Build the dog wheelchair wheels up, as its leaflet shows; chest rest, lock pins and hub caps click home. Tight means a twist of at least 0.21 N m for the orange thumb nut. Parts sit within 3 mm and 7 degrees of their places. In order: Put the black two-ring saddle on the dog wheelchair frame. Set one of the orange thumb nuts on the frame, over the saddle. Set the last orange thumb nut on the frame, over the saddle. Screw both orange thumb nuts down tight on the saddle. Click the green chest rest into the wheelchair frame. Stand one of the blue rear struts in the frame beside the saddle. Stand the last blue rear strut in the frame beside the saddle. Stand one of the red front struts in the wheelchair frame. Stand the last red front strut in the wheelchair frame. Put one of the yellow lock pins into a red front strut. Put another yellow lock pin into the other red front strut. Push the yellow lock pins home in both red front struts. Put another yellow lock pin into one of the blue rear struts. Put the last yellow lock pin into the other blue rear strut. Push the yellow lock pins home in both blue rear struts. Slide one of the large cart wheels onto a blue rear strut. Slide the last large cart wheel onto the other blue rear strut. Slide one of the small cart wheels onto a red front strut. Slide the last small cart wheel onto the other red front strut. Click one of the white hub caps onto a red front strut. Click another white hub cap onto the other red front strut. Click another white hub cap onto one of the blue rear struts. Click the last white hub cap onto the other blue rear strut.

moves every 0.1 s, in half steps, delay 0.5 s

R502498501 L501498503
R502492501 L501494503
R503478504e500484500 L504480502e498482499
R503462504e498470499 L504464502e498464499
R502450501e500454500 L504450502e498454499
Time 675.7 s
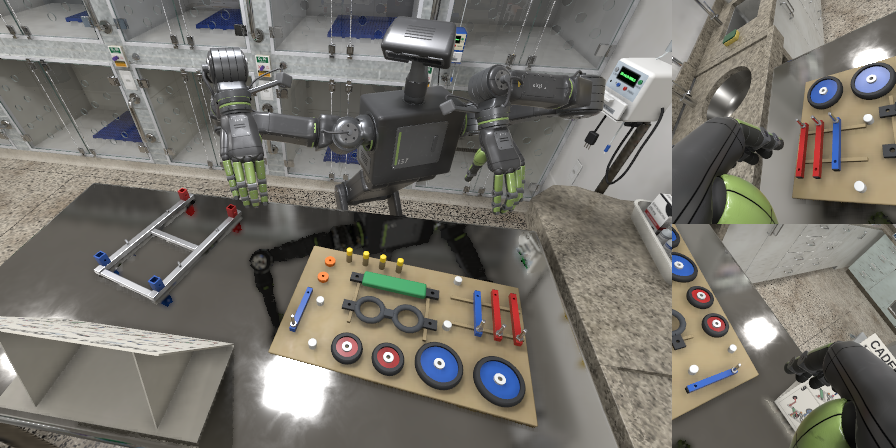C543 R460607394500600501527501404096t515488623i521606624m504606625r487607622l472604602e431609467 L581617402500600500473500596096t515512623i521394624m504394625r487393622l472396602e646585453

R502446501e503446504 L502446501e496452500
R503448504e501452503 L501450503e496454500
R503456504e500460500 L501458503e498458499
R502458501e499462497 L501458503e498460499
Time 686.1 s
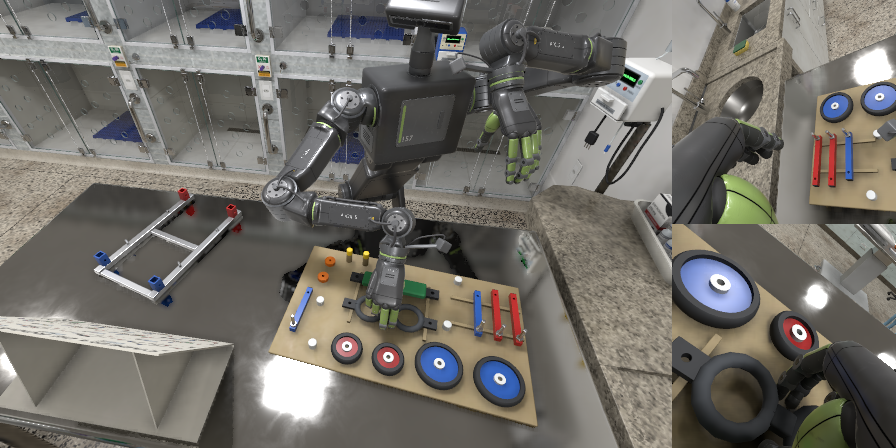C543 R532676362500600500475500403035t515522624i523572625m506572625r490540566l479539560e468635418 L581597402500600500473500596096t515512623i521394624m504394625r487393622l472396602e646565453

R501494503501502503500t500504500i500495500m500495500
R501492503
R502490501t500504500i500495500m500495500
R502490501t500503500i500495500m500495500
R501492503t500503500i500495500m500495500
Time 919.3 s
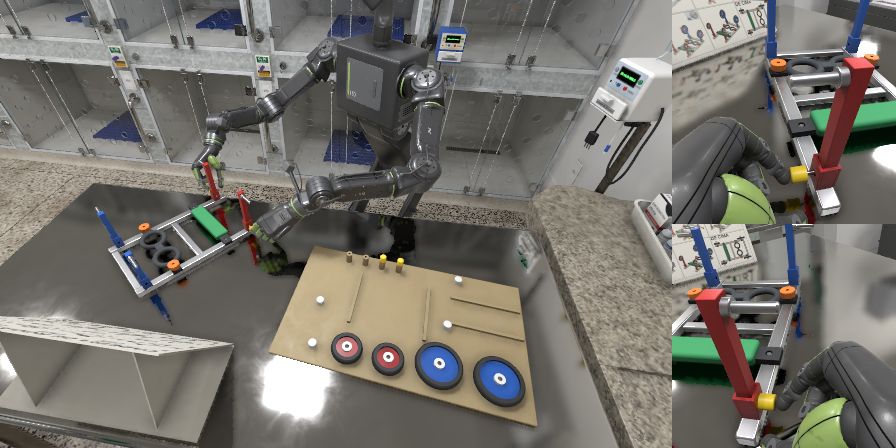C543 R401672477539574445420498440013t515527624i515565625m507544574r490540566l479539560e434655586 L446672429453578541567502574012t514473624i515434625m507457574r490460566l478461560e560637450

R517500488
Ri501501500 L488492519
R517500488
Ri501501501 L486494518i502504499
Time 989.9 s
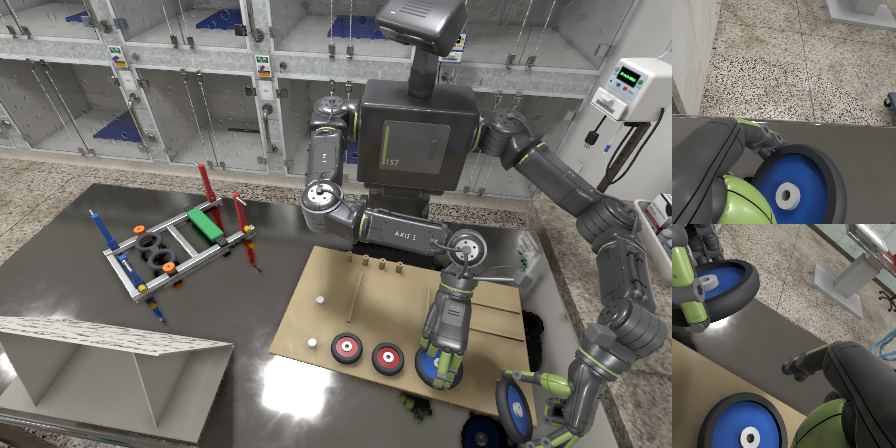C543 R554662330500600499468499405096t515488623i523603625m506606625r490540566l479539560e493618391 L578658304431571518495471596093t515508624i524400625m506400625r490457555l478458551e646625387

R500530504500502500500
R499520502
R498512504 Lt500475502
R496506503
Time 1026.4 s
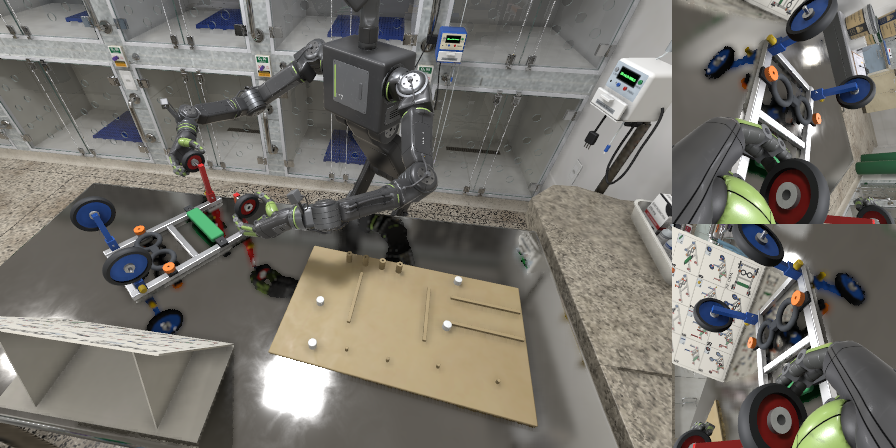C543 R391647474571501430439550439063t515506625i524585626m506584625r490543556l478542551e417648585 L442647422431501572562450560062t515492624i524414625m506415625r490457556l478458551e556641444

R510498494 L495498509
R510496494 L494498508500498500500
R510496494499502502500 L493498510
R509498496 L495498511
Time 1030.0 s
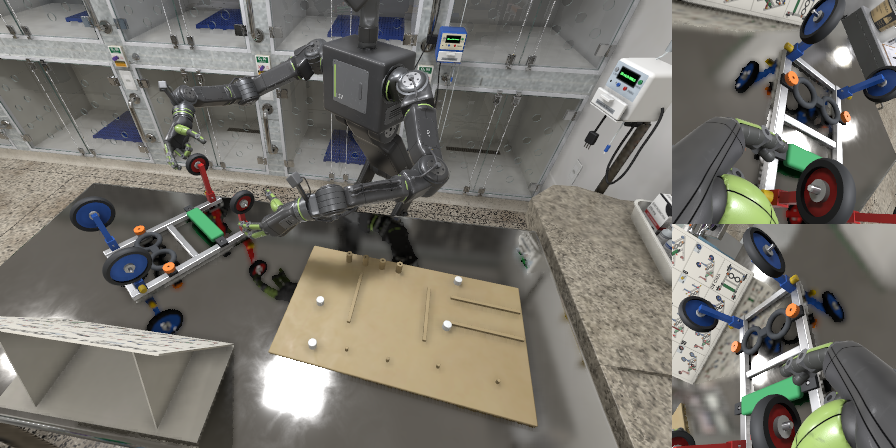C543 R391637474567534434427546450092t515494624i524600626m506601625r490540566l479539559e409631583 L450648421435534568552454572092t515507625i524400626m506400625r490460566l479461560e564629439

hold
hold
hold
L501498503
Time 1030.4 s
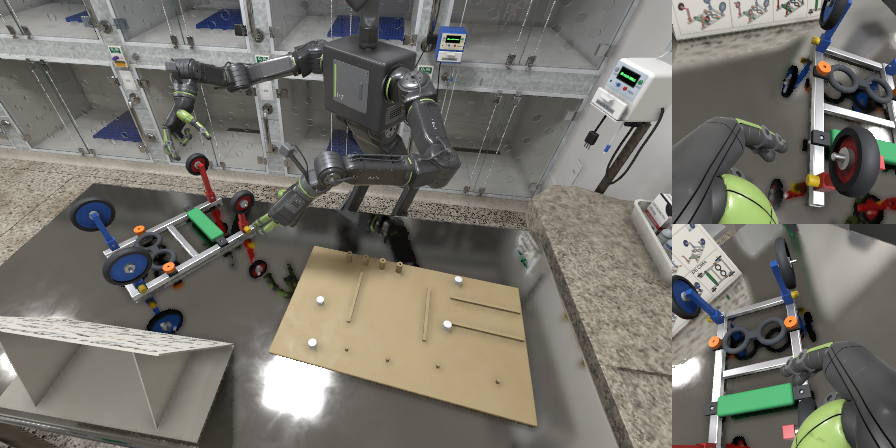C543 R399628466553567448416536460092t515494624i524600626m506601625r490540566l479539559e409617570 L457650424449566555543464583092t515507625i524400626m506400625r490460566l479461560e566622437

hold
hold
Li499499500m500506500
Lt500502499i496497499m499528493
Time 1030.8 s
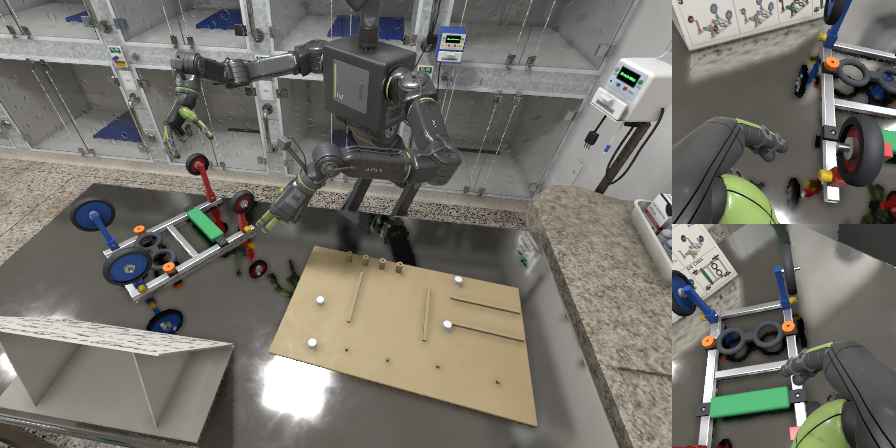C543 R399627465550571451414533462092t515494624i524600626m506601625r490540566l479539559e409615568 L457650424452571552542467584092t515507625i524400626m506400625r490460566l479461560e566621437

Lt500504499i493496499m499550472
Lt500505498i493496498m500545457
Lt500503499m501523463
Lm501506481
Lt500501500m501502493
Lm500501495
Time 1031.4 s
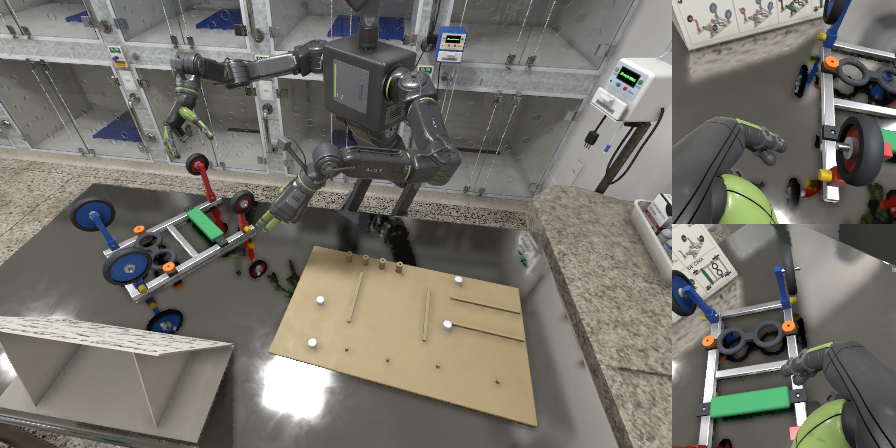C543 R400627465550571451414533461092t515494624i524600626m506601625r490540566l479539559e409615568 L457650424452571552542467584079t515509624i520396625m505433615r490460566l479461560e566621437

hold
hold
Rt500499500i499501500m499495500
Rt500497500i496503499m498476495
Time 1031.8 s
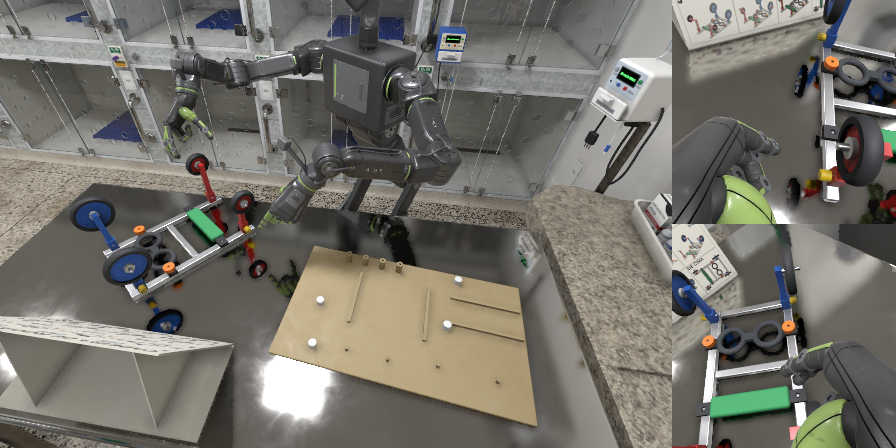C543 R400627465550571451414533461092t515494624i524600626m506601625r490540566l479539559e409615568 L457650424452571552542467584070t515512623i515398625m506456578r490460566l479461560e566621437

Rt500496500i493504499m499453476
Rt500496499i493504498m500454461
Rt500497499m501473458
Rm500490475
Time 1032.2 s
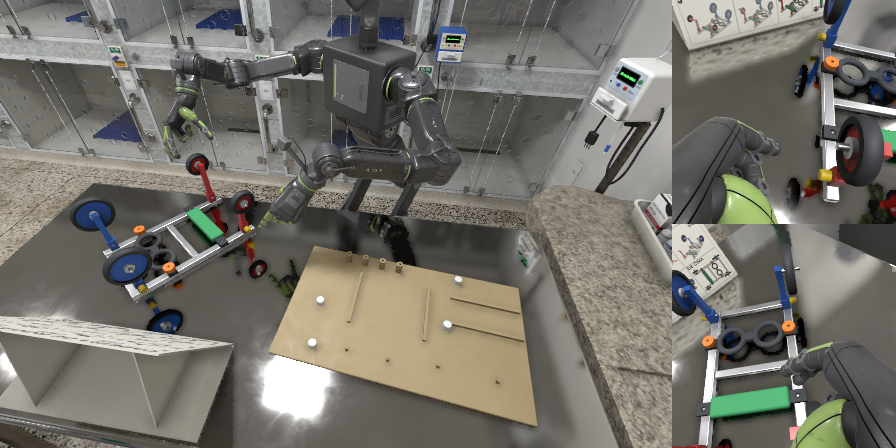C543 R400627465550571451414533461091t515493624i523601626m506597625r490540566l479539559e409615568 L457650424452571552542467584070t515512623i515398625m506457574r490460566l479461560e566621437

Rm501498490
Rm500499497
hold
Rm500500499
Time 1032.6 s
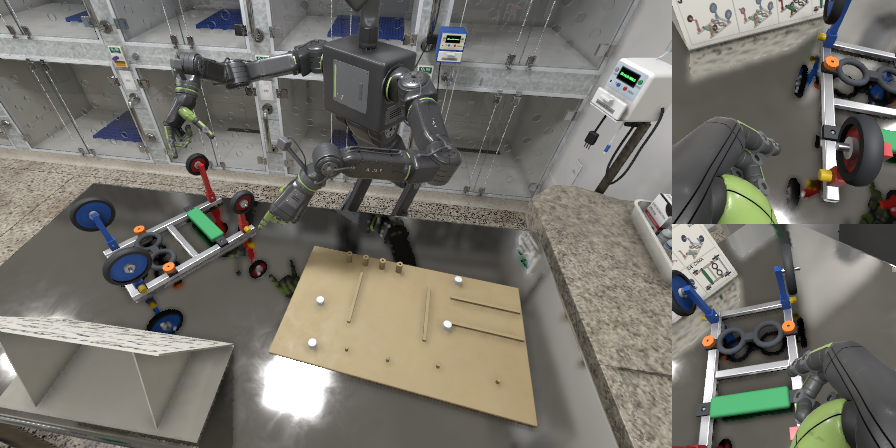C543 R400627465550571451414533461072t515489623i516605624m505546585r490540566l479539559e409615568 L457650424452571552542467584070t515512623i515398625m506457574r490460566l479461560e566621437

B502506507
B507517519
B512530533
B516541545
B519549554
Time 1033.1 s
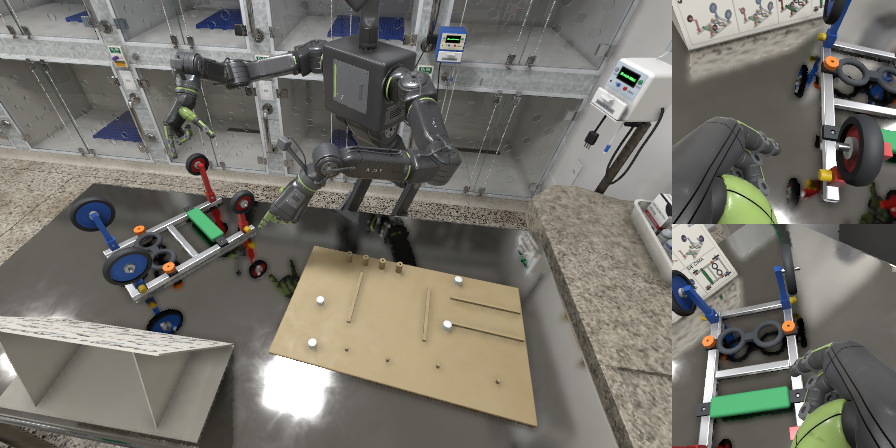C543 R400627465550571451414533461072t515488623i515606623m506543575r490540566l479539559e409615568 L457650424452571552542467584070t515512623i515398625m506457574r490460566l479461560e566621437

R506496496502500501500 B520554560
L504494506500500500500 B520556562
R501494512 B520554559
L500494509 B518548553
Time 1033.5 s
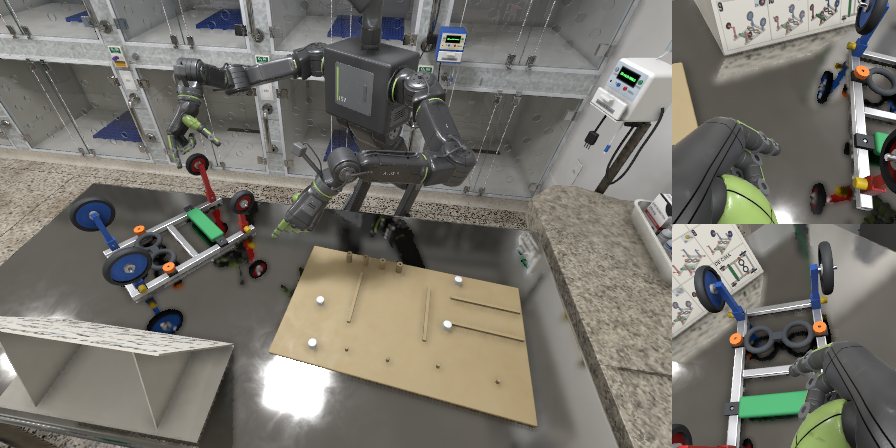C543 R417627436555571457419534452072t515488623i515606623m506544574r490540566l479539559e415615544 L479650402447571546532467589070t515512623i515398625m506457574r490460566l479461560e582621430

B515540545
B511529534
B507517519
hold
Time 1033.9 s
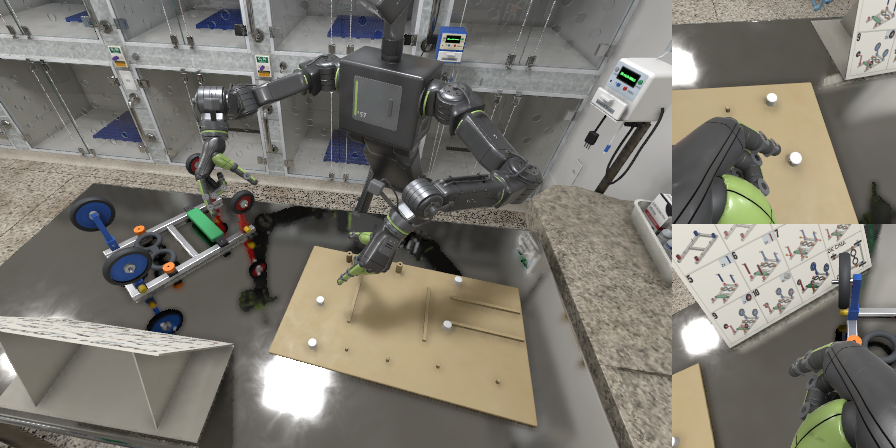C543 R455626394562572468429534438072t515488623i515606623m506544574r490540566l479539559e431615501 L522650372439571536516466593070t515512623i515398625m506457574r490460566l479461560e617621418

hold
hold
hold
hold
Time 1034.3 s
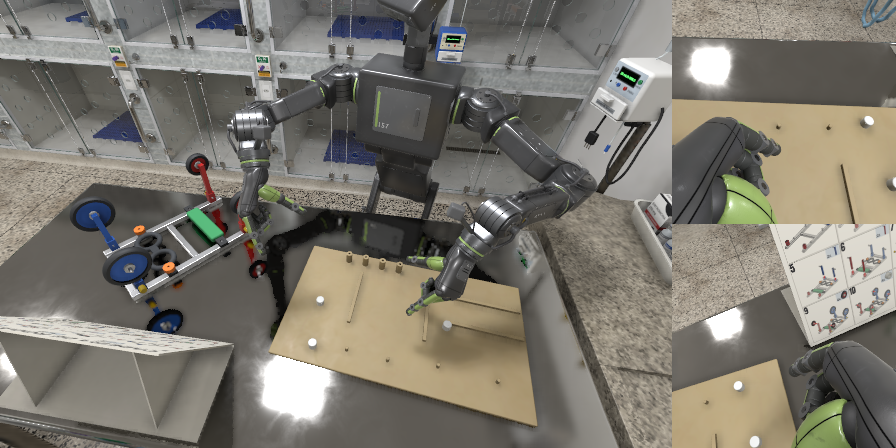C543 R475626377564572474435534432072t515488623i515606623m506544574r490540566l479539559e443615478 L543650362436570530508466594070t515512623i515398625m506457574r490460566l479461560e638621415

hold
hold
hold
hold
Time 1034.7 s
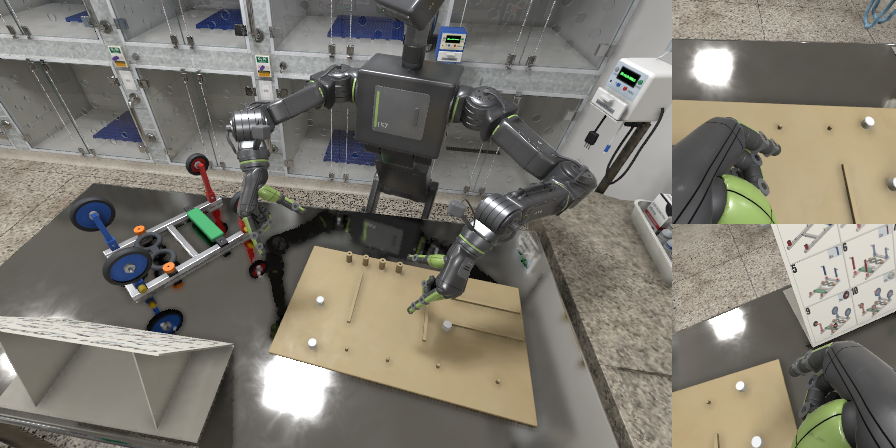C543 R472626379565571473435534432072t515488623i515606623m506544574r490540566l479539559e444615478 L541650363436571530508467594070t515512623i515398625m506457574r490460566l479461560e637621415

R498498504
Rt500502501i500498501 Lt500499500i500501500
R507504499503500504500t500517501i500481502 L508496506497500496500t500488501i500512500
R513510497503500511500t500516501i500482502 L517492515496500491500t500485501
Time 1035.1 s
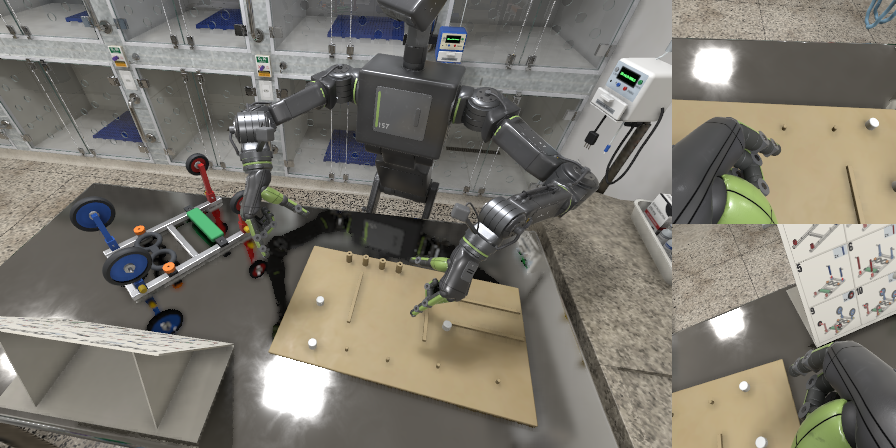C543 R474626378565571473435534432072t515488623i515606623m506544574r490540566l479539559e444615478 L542650362436571530508467594070t515512623i515398625m506457574r490460566l479461560e638621415

R522524493507498522500t501511500i500488500 L532488530490500479500t500485501i500508499
R531540487511498530500t501505500i500491499 L549488545484502469500t500487500i500510499
R538552483513498536500t500500498i500496500 L562496554482502464500t500494500i500506500
R539562484516498539500t500502498i500495500 L568506560482502461500t500495500i500506500
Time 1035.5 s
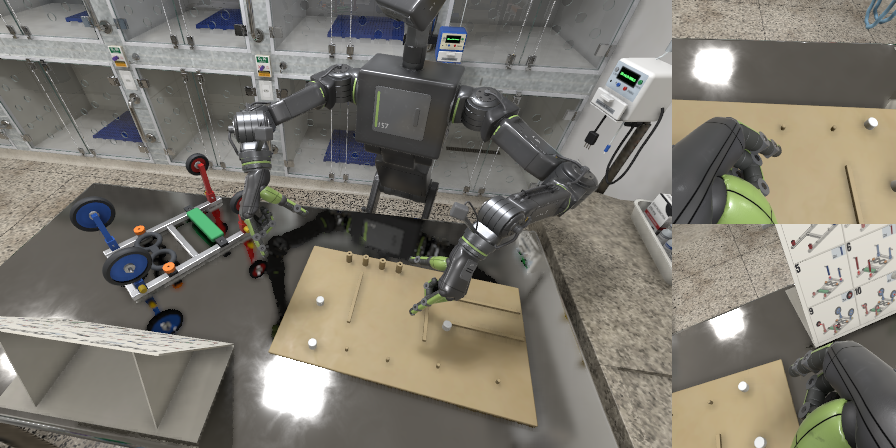C543 R474627378564572474434534432064t514492624i515599625m506544574r490540566l479539559e444615477 L542650363437572530507467594063t515508624i515403626m506457574r490460566l479461560e638621415

R537568485517498542500t500502500i500498500 L568512560481502459500t500499500
R532568485514498543500t500505500i500492499m500500499 L567520559482502457500t500493500i500508500m500500499r500499499l500500499
R529566488515498541500t500504500i500499500m501500500 L560528555482502460500t500497500i500501500m500499500r500499500
R525566490514498539500t500504500m501500500 L552538551482502460500t500493500i500507500m500500499r500500499
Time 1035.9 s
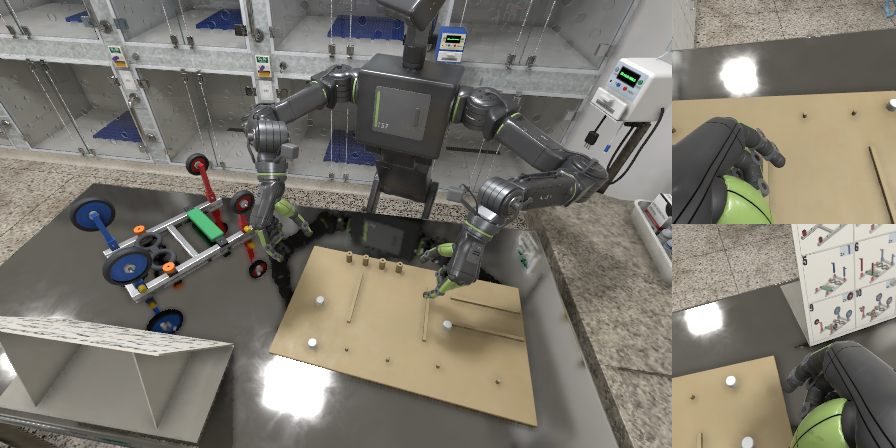C543 R480638375544588482429523434044t515504625i515583625m506544574r490540566l479539559e450614471 L555649372456588520501478598039t515491624i515417625m506457574r490460566l479461560e645617418

R519554494510500532500t500504500m500500501 L538538540485500468500t500501500i500497500m500500501r500500501
R511538497507500522500t500504500i500496500m499500500e541502481 L521530524489500477500l500500501e497502496
R504520500505500512500t500511499i501488499m500500497r500500498l501501498 L511518514496502487500
R501506503502500505500t500501500i500501500m500500499r500500501l500501500 L501506507498502495500t500501500
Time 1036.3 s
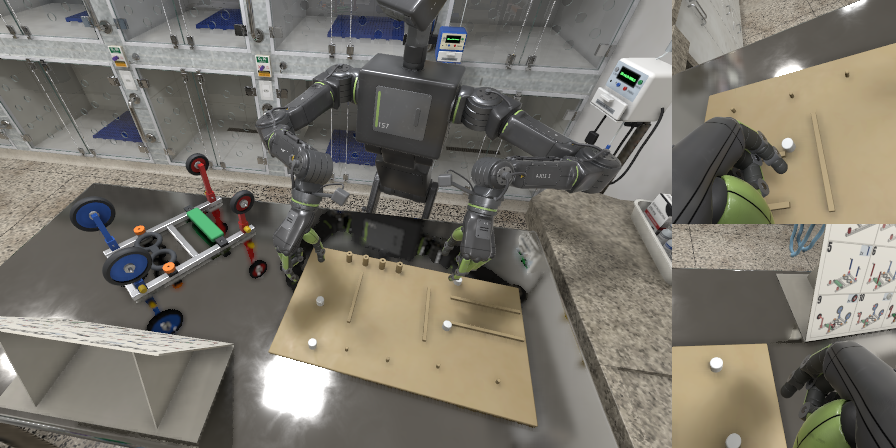C543 R486652372518598493425509434037t515509625i515577625m506544574r490540566l479539559e463614462 L569654382481598508498491600032t515486624i515422625m506457574r490460566l479461559e652614423

Rm500500501r500500501l500500501
hold
R498496504
Ri500501500
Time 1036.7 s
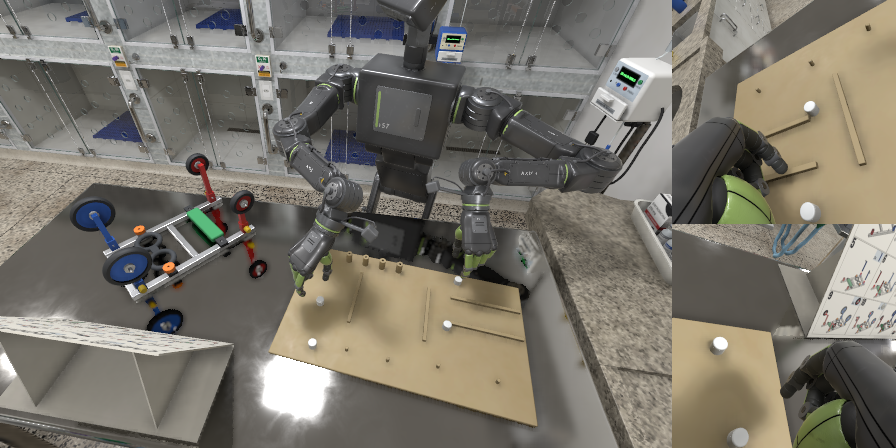C543 R488662371500600500425500434026t515517624i516572625m506544573r490540565l479539558e472615457 L576661388500600500498500600034t515487624i515420625m506457575r490460566l479461560e652615423

hold
R496496503
hold
hold
R500500504t500502500i500499500 L500498504t500498500i500501500
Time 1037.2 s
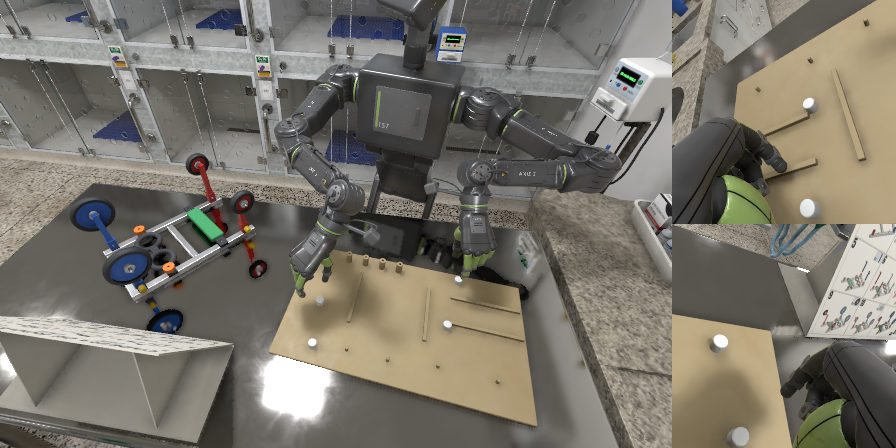C543 R488662371500600500425500434033t515514624i515580625m506544574r490540566l479539560e472615457 L576662388500600500498500600034t515487624i515419625m506457575r490460566l479461560e652615423

R504510505t500505500i500495500 L504510502t500495500i500505500
R511524505t500505500 L507524499t500495500
R516538504t500505500i500495500 L510538498t500495500i500505500
R518546505500498500500t500504500i500495500 L511544497500498500500t500496500i500504500
R511542505t500504500 L507540499t500496500i500504500
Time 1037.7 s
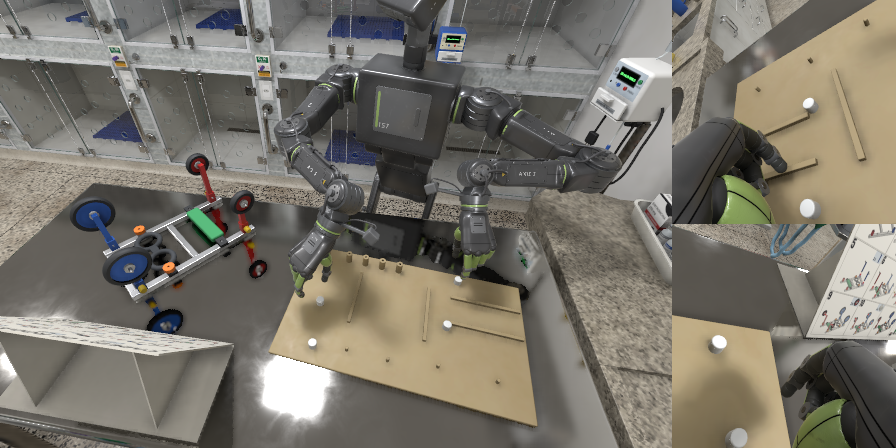C543 R487661371500600500425500434033t515514624i515580625m506544574r490540566l479539560e472615457 L576662388500600500498500600034t515487624i515419625m506457575r490460566l479461560e652615423

R503534504t500504500i500496500 L504530502t500496500i500504500
R498522504t500504500i500496500 L501520503t500496500i500504500
R500514504t500505500i500496500 L499512502t500496500i500504500
Rt500505500i500495500 L498506504t499496500i499504500
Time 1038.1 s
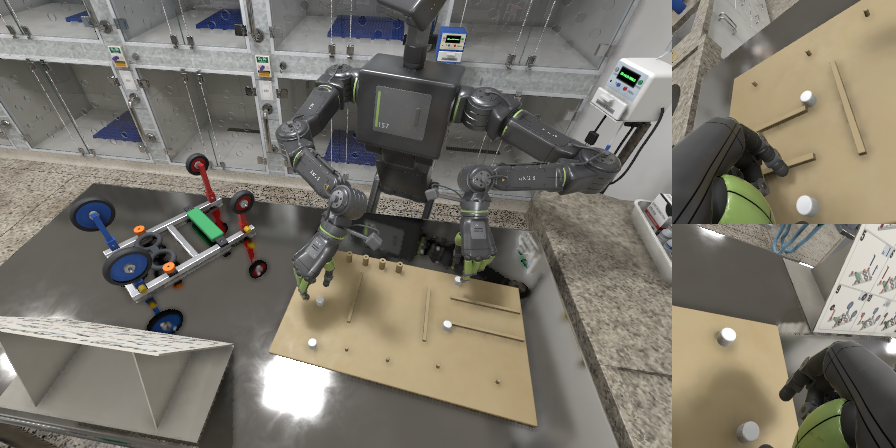C543 R491669371500600500425500434024t515520625i515574625m506544574r490540566l479539560e474619457 L578670387500600500498500600024t515481624i515426625m506457575r490460566l479461560e654618425

R499500502t500505500i500495500 L498500504t499495500i499504500
Rt500505500i500495500 Lt500495500i500505500
Rt499505500i500495500 Lt500495500i500505500
Rt499505500i500495500 Lt500496500i500505500
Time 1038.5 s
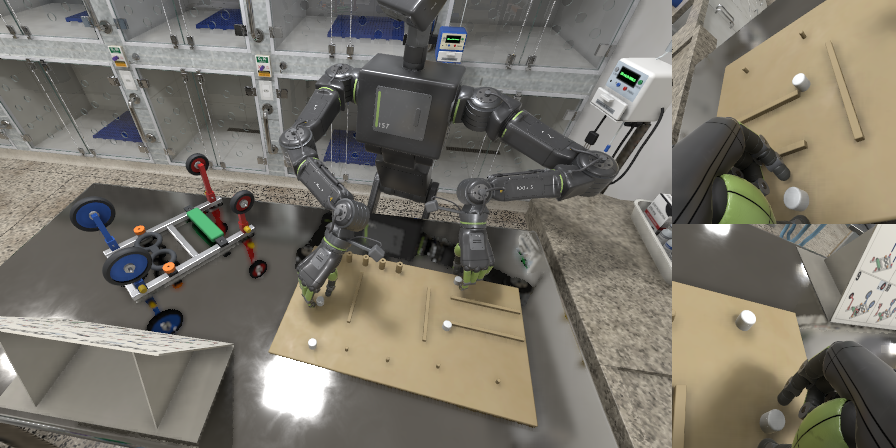C543 R491675371500600500425500434018t516524625i515569625m506544574r490540566l479539560e474623457 L579675387500600500497500600018t515477625i516430625m506457575r490460566l479461560e654620426

Rt500501500i500498500 Lt500495500i500505500
Rt501505498i501495498m500500499r500500499l500500499 Lt500495500i500506500
Rt501509497i501491497m500500497r500500497l501500498 Lt500497499i500504499r500500499l500500499
Rt501512496i502489496l501500497 Lt501493497i501507497m500500498r500500498l500500498
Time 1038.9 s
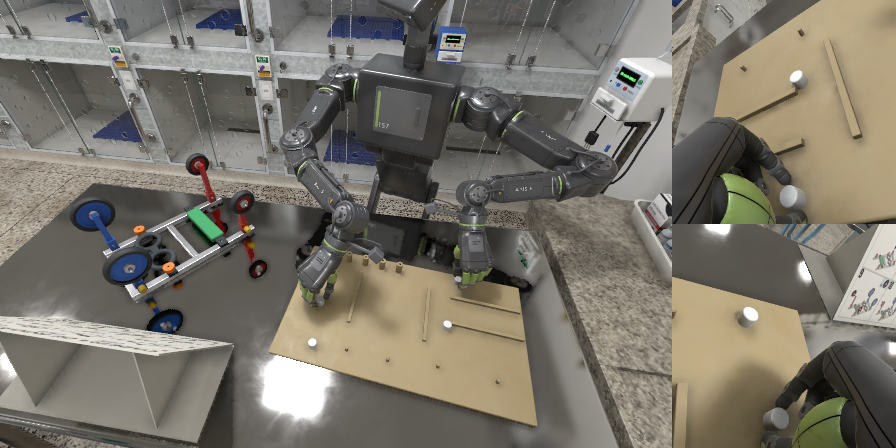C543 R491676371500600500425500434008t516530625i516564626m506544574r490540566l479539560e475623457 L579676387500600500497500600010t515471625i515435625m506457574r490460566l479461560e654620426

Rm500500497r500500497 Lt501489496i502511496m500500497r500500497l501500497
R498496504m500500497r500500497l501500497 Lt502488496m500500497r500500497
R498488504499500497500i501489497m500500497r500500497 L499490502t501488497m500500497r500500497l501499497
R496478503498500495500m500500497r500500497l500500498 L497478501501500503500t501489497m500500497r500500497
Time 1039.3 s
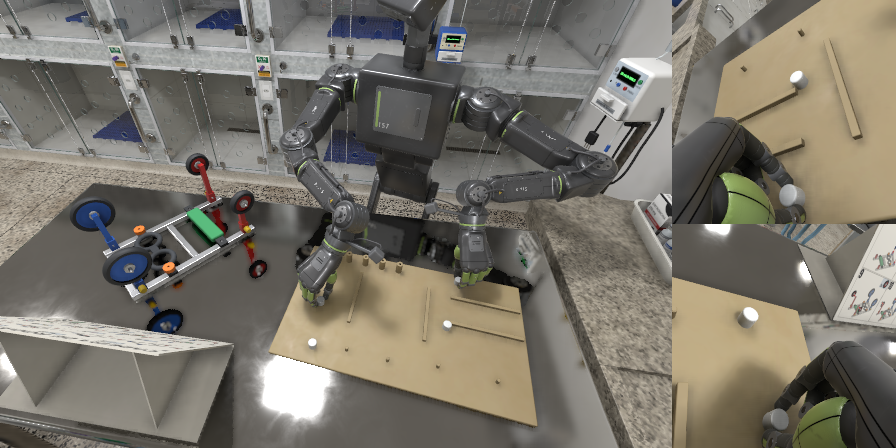C543 R491676371500600500425500434006t516532624i516562625m506544574r490540566l478539559e475623457 L579675387500600500497500600005t515468625i515438626m506457575r490460566l479461560e654620426

R487458504495502488500m500500497r500500497l500500498 L488460494505500512500m500500497r500500497l500500498
R473438504491502478500e452474518 L474448485511500522500i502511497m500500497r500500497l500500498
R453424503487502464500m500500497r500501498l500501498 L456444471517498533500
R438418502482502455500 L439444460520498544500t502489497m500500497r500499497l500499498
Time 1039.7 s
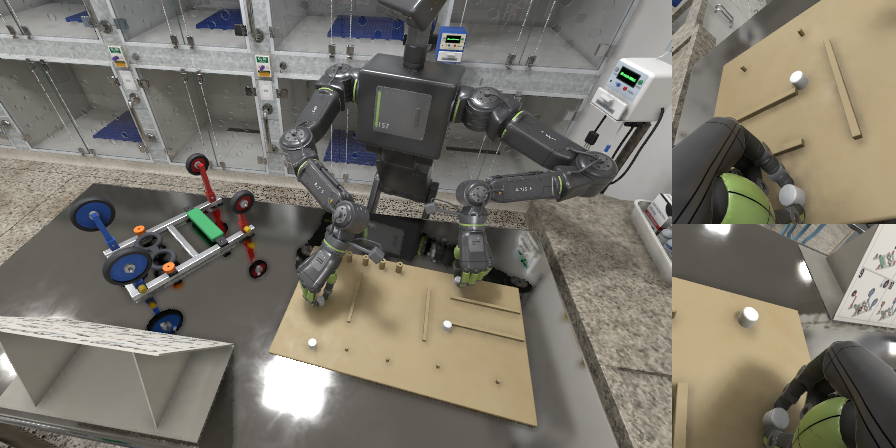C543 R491676371500600500425500434004t516533624i516561625m506544570r490540561l479539555e474623457 L579675387500600500497500600004t515467624i516439625m506456572r490460563l479461557e654620425

R425418502481502450500m500500497l500501499 L428450452523498548500
R420422502481502450500m500501498r499501499l500501499 L425458448522498549500i501511496m500500497l500499498e471502478
R420430502480502452500 L424466450521498547500m500500497r499499499e464504475
R427438503482502455500 L431472454520498544500
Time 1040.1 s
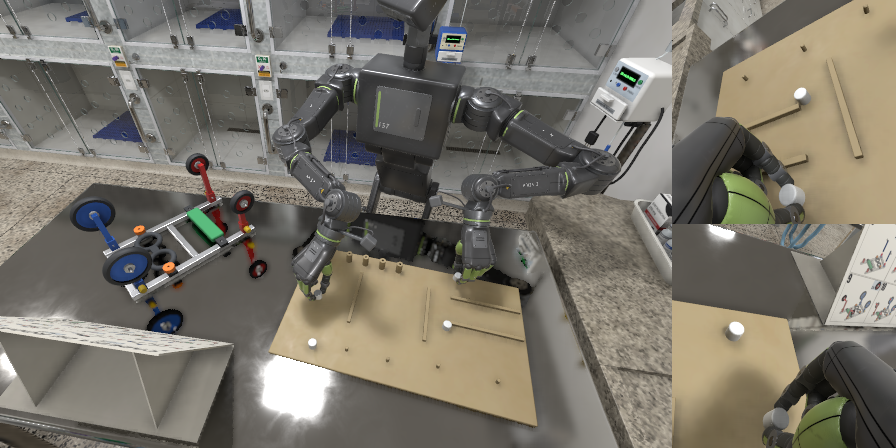C543 R486663371517598493425508434004t516533624i516561625m506544566r491540558l479539553e464618461 L573665383484598508497491600004t515467624i516439626m506456568r490460559l479460554e654617425

R443454502486502466500r500501499l500501499 L447482467514498534500
R463470502491500478500 L466490478509498522500m500499499r500499499
R483484503495500488500 L484494492
hold
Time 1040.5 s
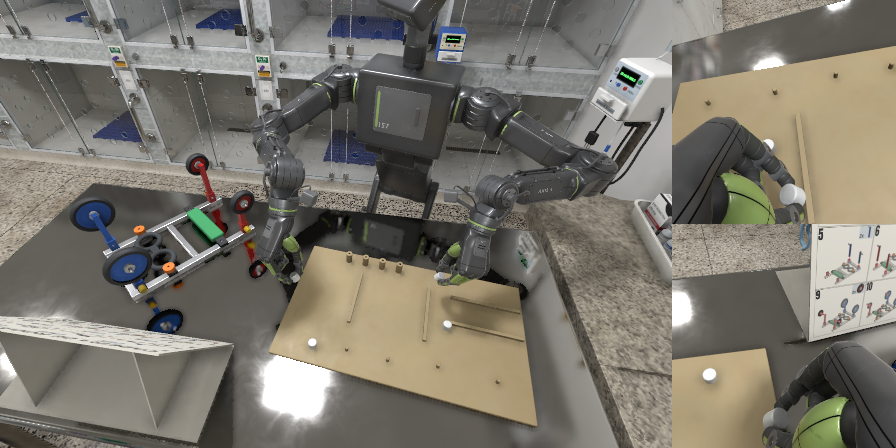C543 R471646370551583479430526433005t516533624i515561625m506545563r490541557l478541551e450618471 L555656372451584524502473596004t515467624i516439625m506456564r490459557l478459551e648617421

hold
hold
hold
R501502503
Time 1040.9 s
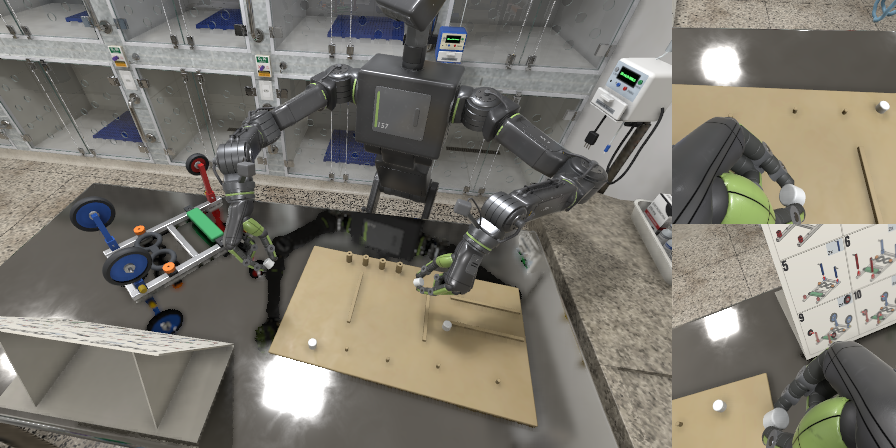C543 R463639370565571474436534431005t516533624i515561625m506545563r490542556l478542551e447618474 L546653367437571530507466594004t515467624i516439625m506455563r490458556l478459551e643620418

L499498502
hold
hold
B500499499
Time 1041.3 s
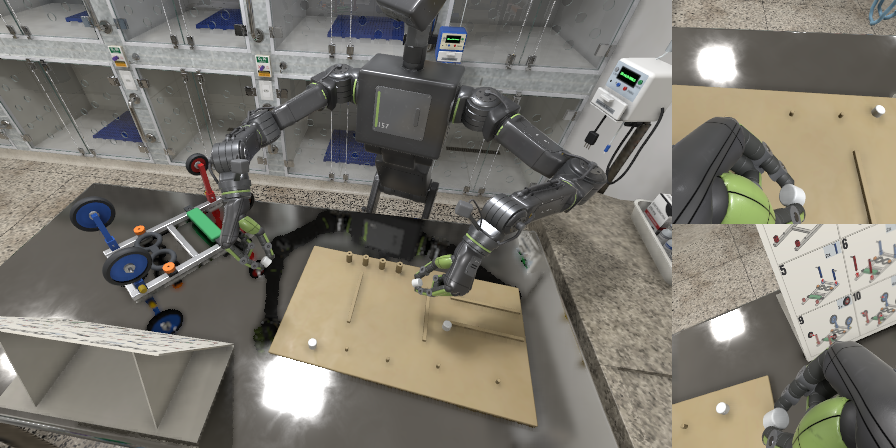C543 R463638370566570473436534431005t516533624i515561625m506545563r490542556l478542551e447618475 L546653367436571530507467594005t515467624i516439625m506455562r490457556l478459551e643620418

B498493492
B494481479
R494498508 L494496508500500500500 B490467464
L486492513 B486456451
Rt500509497i502488496r500501500 B483448442
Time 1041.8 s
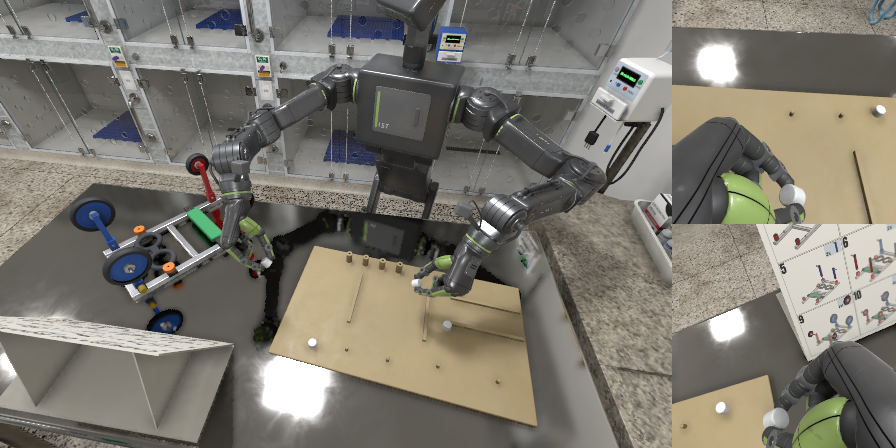C543 R463639370566570473436534431005t516533624i515561625m506545563r490542556l478542551e447619475 L546653367437571530507466594005t515467624i516439625m506455562r490457556l478459551e643620418

B481444437
B481444438
B483448442
B485455449
